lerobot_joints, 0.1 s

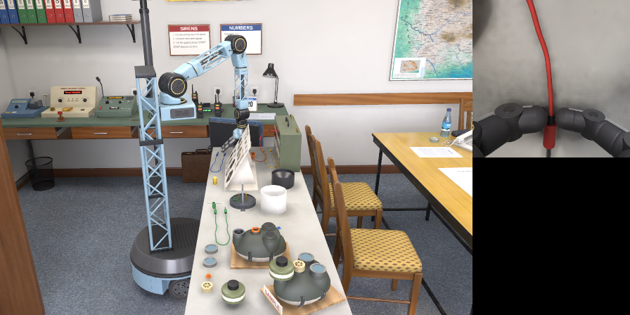R joints -21 61 -1 119 92 6 120, 521 191 3, -3 7 -100, -98 19 4, 7, tips 0 -16 157, 30 125 157, 0 14 160, -30 124 157. Torso joints 700. Camera -158 -2461 1024, 22 90 -36, 97 -24 -2
{"j1.pos": -21.2, "j2.pos": 61.4, "j3.pos": -1.4, "j4.pos": 119.0, "j5.pos": 92.2, "j6.pos": 5.8, "j7.pos": 119.6, "grip.pos": 5, "thumb_x.pos": 0.0, "thumb_y.pos": -16.0, "thumb_z.pos": 157.2, "index_x.pos": 30.3, "index_y.pos": 124.9, "index_z.pos": 156.7, "middle_x.pos": 0.0, "middle_y.pos": 14.3, "middle_z.pos": 159.7, "ring_x.pos": -30.3, "ring_y.pos": 124.2, "ring_z.pos": 157.2, "t1.pos": 699.5}

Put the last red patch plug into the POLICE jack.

{"j1.pos": -21.2, "j2.pos": 61.5, "j3.pos": -1.4, "j4.pos": 119.0, "j5.pos": 92.2, "j6.pos": 5.8, "j7.pos": 119.5, "grip.pos": 0, "thumb_x.pos": 0.0, "thumb_y.pos": -13.8, "thumb_z.pos": 158.2, "index_x.pos": 30.3, "index_y.pos": 125.3, "index_z.pos": 157.0, "middle_x.pos": 0.0, "middle_y.pos": 9.3, "middle_z.pos": 160.7, "ring_x.pos": -30.3, "ring_y.pos": 123.8, "ring_z.pos": 157.3, "t1.pos": 699.4}
